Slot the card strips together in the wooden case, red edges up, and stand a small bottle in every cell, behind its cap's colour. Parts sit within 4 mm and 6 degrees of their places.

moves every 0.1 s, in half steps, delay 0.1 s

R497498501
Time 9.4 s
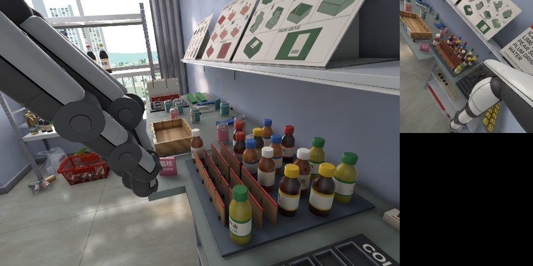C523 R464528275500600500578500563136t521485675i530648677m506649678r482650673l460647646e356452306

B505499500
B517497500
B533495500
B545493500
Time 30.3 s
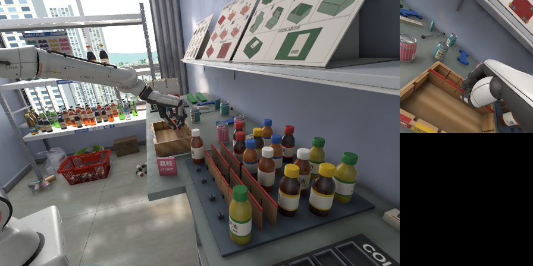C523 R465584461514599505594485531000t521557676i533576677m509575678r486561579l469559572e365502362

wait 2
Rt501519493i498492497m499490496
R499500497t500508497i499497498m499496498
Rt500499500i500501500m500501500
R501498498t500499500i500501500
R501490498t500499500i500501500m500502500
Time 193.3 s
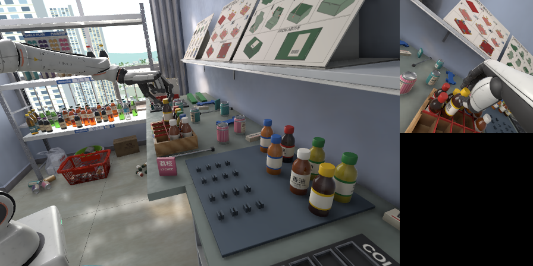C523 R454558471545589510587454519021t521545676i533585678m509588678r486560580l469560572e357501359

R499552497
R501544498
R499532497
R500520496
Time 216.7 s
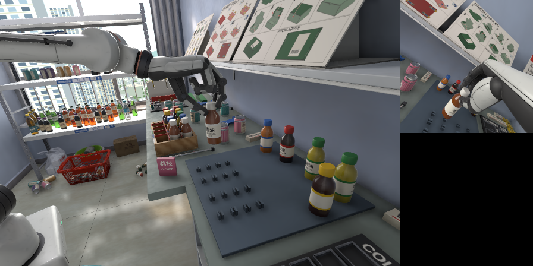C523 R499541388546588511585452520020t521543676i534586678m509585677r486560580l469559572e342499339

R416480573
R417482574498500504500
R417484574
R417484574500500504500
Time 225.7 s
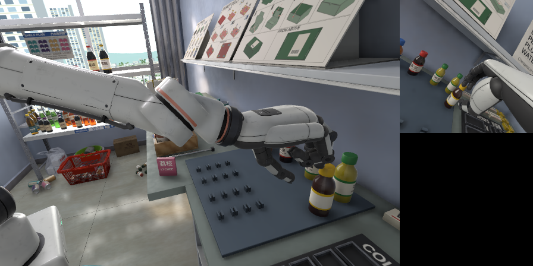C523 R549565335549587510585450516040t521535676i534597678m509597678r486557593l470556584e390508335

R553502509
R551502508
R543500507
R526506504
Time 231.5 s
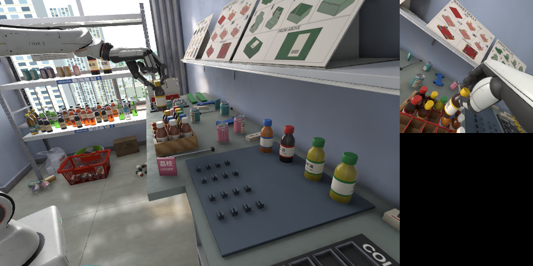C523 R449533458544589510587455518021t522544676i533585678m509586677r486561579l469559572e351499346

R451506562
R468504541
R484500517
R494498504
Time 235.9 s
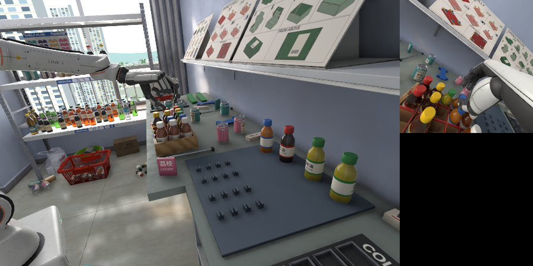C523 R466553452543590510588456517040t521535677i534597678m509597678r486558593l470556583e354499348

R595494442500506496500l500499502
R596500440500506496500
R596506440500506494500
R596508440500506494500
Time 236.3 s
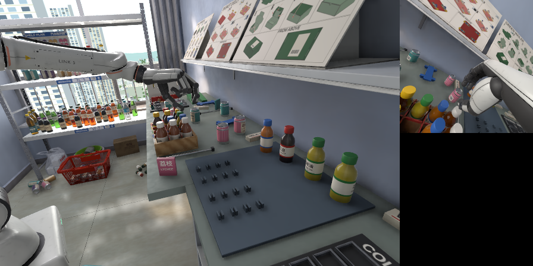C523 R487553439545589508588454515040t521535676i534597678m509597678r486557594l469555585e358499351

R595514442
R595516444500506494500
R595522442
R593522443502506494500
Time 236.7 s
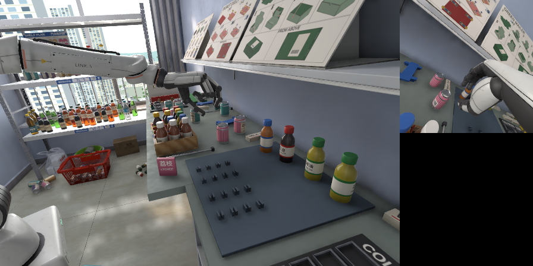C523 R508557427547588507587453512040t521535676i534597678m509597678r486557594l469555585e367501354

R594524441
R593526443500504496500
R592528451
R586524460500502496500
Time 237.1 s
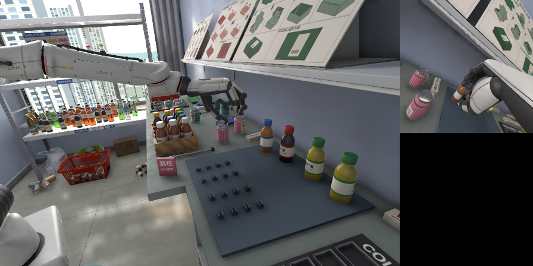C523 R528563416548588506587452510040t521535676i534597678m509597678r486557594l469555585e379505357

R571514471
R548500483
R525494493
R507496499
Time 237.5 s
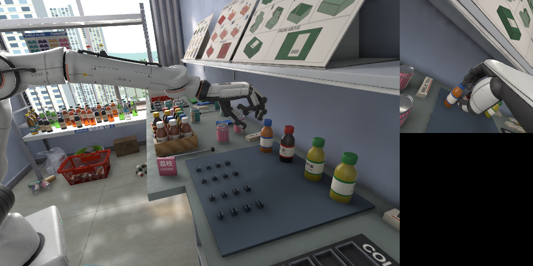C523 R540565412549587506587451509040t521535676i534597678m509597678r486557594l469555585e387508358

hold
hold
hold
hold
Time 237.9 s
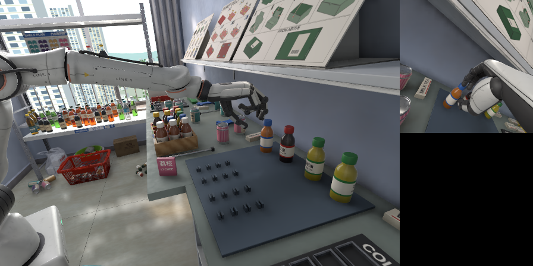C523 R540565412550587505586450509040t521535676i534597678m509597678r486557594l469555585e387508358

R497498501
R497498503
hold
hold
hold
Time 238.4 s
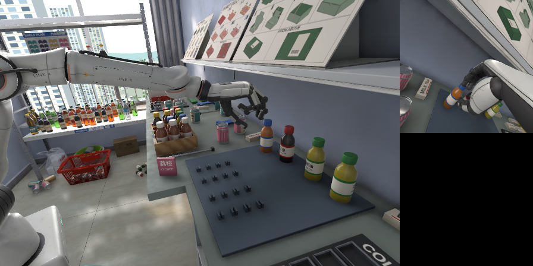C523 R540565412550587505586450509040t521535676i534597678m509597678r486557594l469555585e387508358

R515500500
R536500502
R549504503
R550502504
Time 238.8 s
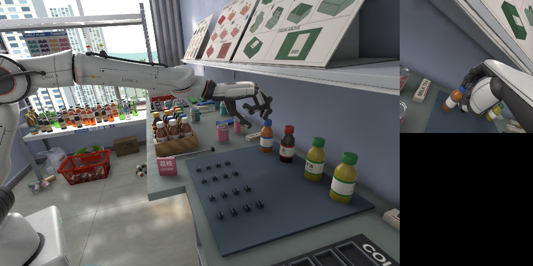C523 R546566413549587505587451509040t521535676i534597678m509597678r486557594l469555585e393512360

R542502502
R530504501
R517510501
R506516500
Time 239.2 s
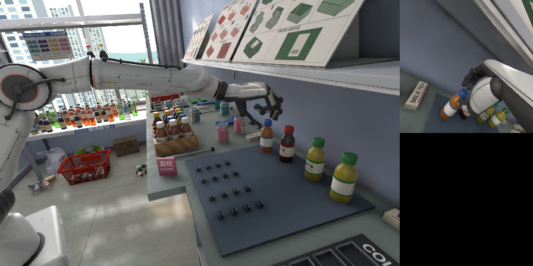C523 R554568414549587505587451509040t521535676i534597678m509597678r486557594l469555585e399516362

R500510500
hold
hold
hold
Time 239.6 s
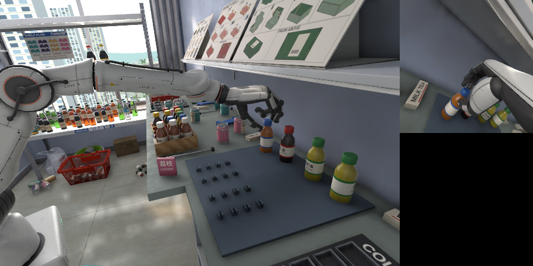C523 R554569414550587505586450509040t521535676i534597678m509597678r486557594l469555585e399516362

hold
Rt500505500i500496500m500495500
hold
Rt500504500i500496500m500495500
Rt500504500i500496500m500495500
Rt500504500i500496500m500495500
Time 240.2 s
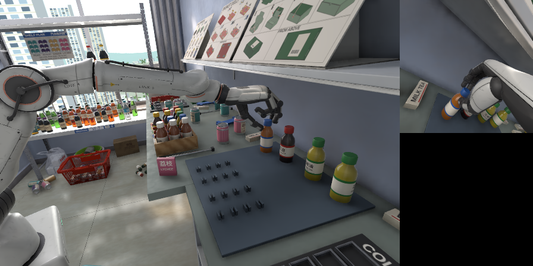C523 R554569414550587505586450509030t522540677i534593678m509591678r486557594l469555585e399516362

Rt500504500i500496500m500494500
Rt500499500i500496500m500500499
Ri500496500
Ri500495500
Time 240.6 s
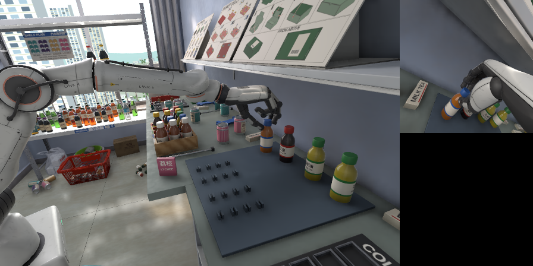C523 R554569414550587505586450509026t522541677i534588678m509589678r486557594l469555585e399516362

Rt500504499i499499499m500497499
Rt501512498i499497499m500494499r500501497l501501497
Rt501515496i499496498m500493498r500500496l501501496
Rt501513497r500500496
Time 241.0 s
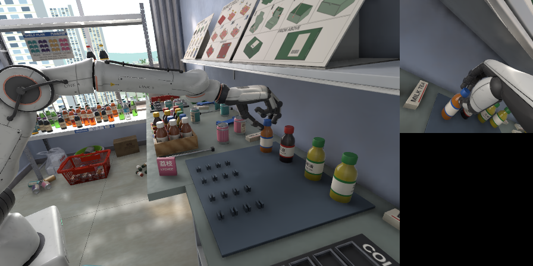C523 R554569414549587505586450509023t522543676i534587678m509589678r486558592l470556583e399517362

Ri499494498m499492497r500500496l501501496
R499492497r500500496
R496480498r500501496l501501497
R488476497t501513497r499501496l500501497
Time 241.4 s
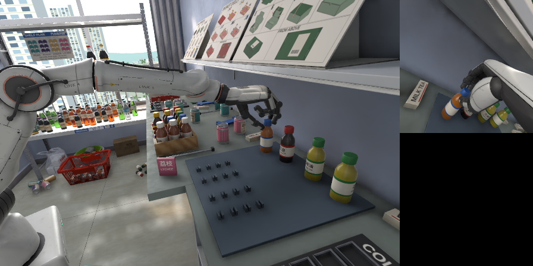C523 R554569413549587505586450509021t522544676i534586677m509587678r486557587l470557578e399516362

R471480492t501515496i499494499r499501496l500501497
R455492488t500516495r499501496l500501497
R445496486m500493497r500501497l500501497
R440494484t501517495i498493498m500492497r500502497
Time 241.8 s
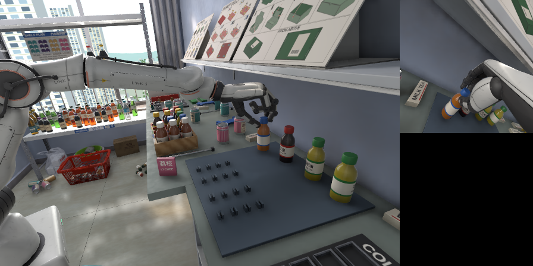C523 R547566412550586506586450509021t522544676i534585678m509588678r486558582l469558574e391511359

R434490481t501518495m500491497l500501498
R427480483r499502499
R421464482
R419448482498498504500
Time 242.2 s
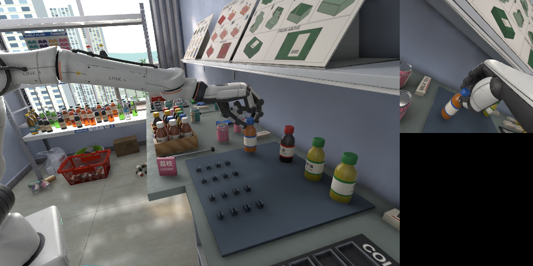C523 R533563408551586506586449509021t522544676i533585678m509587678r486560580l469560572e378504354

R418436483500496506500
R419430492
R418428501500496504500
R415434512498496506500
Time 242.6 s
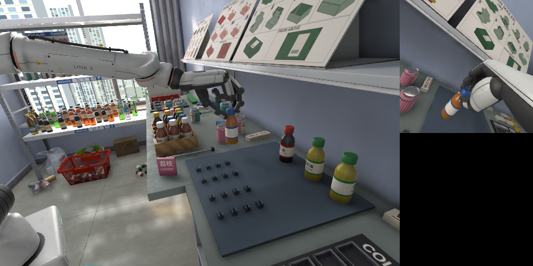C523 R516549406549587507586450511021t522544676i533585678m509587678r485561580l469560572e361499347

R413444522498496506500
R411454537500494506500
R410462545500494506500
R410468549500494506500
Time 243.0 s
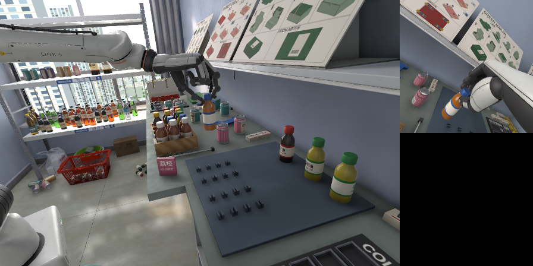C523 R497538412547588508587452514021t522544676i533585678m509587678r485561580l469560572e349498342

R411472554
R412476557500496504500
R411480558500494504500t500518495m500491496
R411486558
